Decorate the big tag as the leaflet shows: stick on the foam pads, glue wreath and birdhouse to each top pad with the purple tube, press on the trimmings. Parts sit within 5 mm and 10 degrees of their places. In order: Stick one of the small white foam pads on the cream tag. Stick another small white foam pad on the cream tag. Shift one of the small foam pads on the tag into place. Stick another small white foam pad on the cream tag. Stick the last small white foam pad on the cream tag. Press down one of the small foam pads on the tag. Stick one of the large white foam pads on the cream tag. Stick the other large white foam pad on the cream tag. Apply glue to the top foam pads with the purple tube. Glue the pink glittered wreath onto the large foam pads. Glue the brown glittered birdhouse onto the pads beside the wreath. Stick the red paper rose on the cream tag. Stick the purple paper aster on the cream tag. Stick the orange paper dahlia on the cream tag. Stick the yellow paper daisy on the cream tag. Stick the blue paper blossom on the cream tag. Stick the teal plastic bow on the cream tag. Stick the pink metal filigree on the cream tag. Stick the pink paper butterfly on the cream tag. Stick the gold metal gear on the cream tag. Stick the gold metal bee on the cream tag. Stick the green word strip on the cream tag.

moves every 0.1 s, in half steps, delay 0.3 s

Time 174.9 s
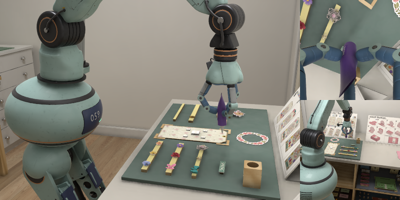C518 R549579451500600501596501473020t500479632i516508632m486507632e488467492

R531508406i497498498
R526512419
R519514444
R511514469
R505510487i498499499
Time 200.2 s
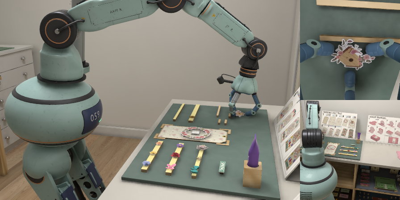C518 R579610542484599505567507574049t500467635i528516634m472516634e515502533

Rt500501500i496497500m504497500
Rt500499501i496497500m504497500
Ri499500499m501499499
Rt500501499i496498498m504498498
Rt500502499
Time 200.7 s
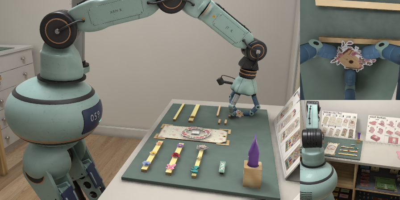C518 R579610542484599505567507574040t500470633i523513633m477513633e515502533

Rt500503498
Rm504497498
hold
hold
R500498500
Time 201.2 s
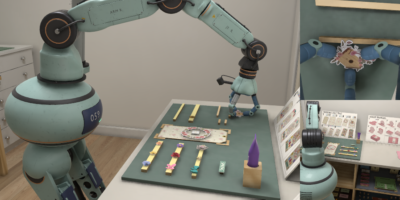C518 R579610542484599505567507574039t500470632i522513632m477513633e515502533

R500496500
R502492500
R502490498
R493484493498502500500
R482478484498508498500
R467476467496518496500
